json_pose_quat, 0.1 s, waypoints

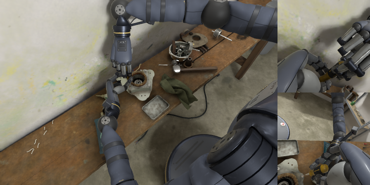R 535 138 194, 3 -1 -100, -73 68 -3, 26, tips 15 27 124, 23 68 125, 6 68 125, -10 40 66, -21 39 60. L 537 143 149, 6 -100 -7, -100 -5 -3, 14, tips 14 -31 124, 23 -61 125, 6 -60 125, -10 -43 56, -22 -42 51. Base. Camera 137 405 783, 41 -33 -85, -66 -75 -3
{"right": {"position": [0.535, 0.138, 0.194], "rotation": [0.012, -0.399, 0.917, -0.009], "gripper": 0.026, "thumb": [0.015, 0.027, 0.124], "index": [0.023, 0.068, 0.125], "middle": [0.006, 0.068, 0.125], "ring": [-0.010, 0.040, 0.066], "little": [-0.021, 0.039, 0.060]}, "left": {"position": [0.537, 0.143, 0.149], "rotation": [0.460, 0.523, -0.511, 0.504], "gripper": 0.014, "thumb": [0.014, -0.031, 0.124], "index": [0.023, -0.061, 0.125], "middle": [0.006, -0.060, 0.125], "ring": [-0.010, -0.043, 0.056], "little": [-0.022, -0.042, 0.051]}, "base": [0.000, 0.000, 0.000]}

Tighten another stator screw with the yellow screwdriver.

{"right": {"rotation": [0.012, -0.393, 0.919, -0.008], "gripper": 0.028, "thumb": [0.015, 0.025, 0.124], "index": [0.023, 0.069, 0.125], "middle": [0.006, 0.069, 0.124], "little": [-0.020, 0.039, 0.059]}, "left": {"gripper": 0.000, "thumb": [0.014, -0.042, 0.120], "index": [0.023, -0.056, 0.124], "middle": [0.006, -0.053, 0.122], "ring": [-0.010, -0.041, 0.056], "little": [-0.021, -0.041, 0.052]}, "base": [0.000, 0.000, 0.001]}
